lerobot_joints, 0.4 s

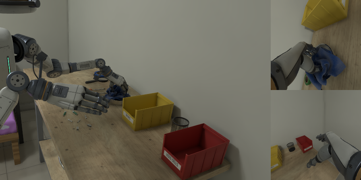R joints 36 29 -38 138 15 -78 83, 447 -1 312, 39 65 -65, 92 -21 34, 96, tips 15 -12 123, 21 106 124, 4 106 125, -13 107 122, -28 104 102. L joints -8 50 39 65 61 -54 -57, 344 641 66, 5 34 -94, -100 2 -4, 53, tips 14 -13 124, 21 -81 126, 4 -80 125, -14 -79 123, -28 -86 110. Torso joints 707. Camera 725 -637 665, -19 90 -39, 96 25 9
{"right_j1.pos": 36.4, "right_j2.pos": 28.8, "right_j3.pos": -37.6, "right_j4.pos": 138.1, "right_j5.pos": 15.0, "right_j6.pos": -78.1, "right_j7.pos": 82.6, "right_grip.pos": 100, "right_thumb_x.pos": 14.9, "right_thumb_y.pos": -12.0, "right_thumb_z.pos": 123.1, "right_index_x.pos": 21.1, "right_index_y.pos": 105.6, "right_index_z.pos": 124.2, "right_middle_x.pos": 3.9, "right_middle_y.pos": 106.3, "right_middle_z.pos": 125.3, "right_ring_x.pos": -12.5, "right_ring_y.pos": 106.7, "right_ring_z.pos": 121.6, "right_little_x.pos": -28.2, "right_little_y.pos": 104.4, "right_little_z.pos": 102.2, "left_j1.pos": -8.2, "left_j2.pos": 50.3, "left_j3.pos": 39.5, "left_j4.pos": 65.3, "left_j5.pos": 61.1, "left_j6.pos": -54.4, "left_j7.pos": -56.6, "left_grip.pos": 55, "left_thumb_x.pos": 13.9, "left_thumb_y.pos": -12.8, "left_thumb_z.pos": 124.4, "left_index_x.pos": 20.7, "left_index_y.pos": -81.0, "left_index_z.pos": 125.5, "left_middle_x.pos": 3.9, "left_middle_y.pos": -79.7, "left_middle_z.pos": 125.4, "left_ring_x.pos": -13.7, "left_ring_y.pos": -79.4, "left_ring_z.pos": 122.6, "left_little_x.pos": -27.8, "left_little_y.pos": -85.7, "left_little_z.pos": 109.7, "t1.pos": 706.8}

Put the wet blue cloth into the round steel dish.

{"right_j1.pos": 36.4, "right_j2.pos": 28.8, "right_j3.pos": -37.6, "right_j4.pos": 138.1, "right_j5.pos": 15.0, "right_j6.pos": -78.1, "right_j7.pos": 82.6, "right_grip.pos": 100, "right_thumb_x.pos": 14.9, "right_thumb_y.pos": -12.0, "right_thumb_z.pos": 123.1, "right_index_x.pos": 21.1, "right_index_y.pos": 105.6, "right_index_z.pos": 124.3, "right_middle_x.pos": 3.9, "right_middle_y.pos": 106.3, "right_middle_z.pos": 125.3, "right_ring_x.pos": -12.6, "right_ring_y.pos": 106.7, "right_ring_z.pos": 121.6, "right_little_x.pos": -28.2, "right_little_y.pos": 104.3, "right_little_z.pos": 102.2, "left_j1.pos": -8.7, "left_j2.pos": 50.5, "left_j3.pos": 40.0, "left_j4.pos": 65.9, "left_j5.pos": 61.2, "left_j6.pos": -55.0, "left_j7.pos": -56.1, "left_grip.pos": 64, "left_thumb_x.pos": 15.8, "left_thumb_y.pos": -8.0, "left_thumb_z.pos": 123.8, "left_index_x.pos": 20.9, "left_index_y.pos": -80.9, "left_index_z.pos": 125.2, "left_middle_x.pos": 3.8, "left_middle_y.pos": -81.8, "left_middle_z.pos": 125.1, "left_ring_x.pos": -12.8, "left_ring_y.pos": -77.4, "left_ring_z.pos": 121.6, "left_little_x.pos": -27.7, "left_little_y.pos": -79.7, "left_little_z.pos": 108.7, "t1.pos": 706.7}
